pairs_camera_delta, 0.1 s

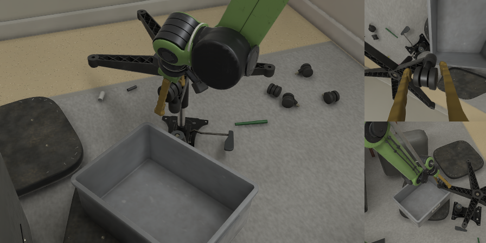R -30 -64 1014, -9 36 93, -52 78 -35, 80. Camera 981, 1 -75 -66

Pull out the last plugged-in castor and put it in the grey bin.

position x=+1 y=+1 z=+7 rotation rx=+5.2 ry=+2.7 rz=-2.2
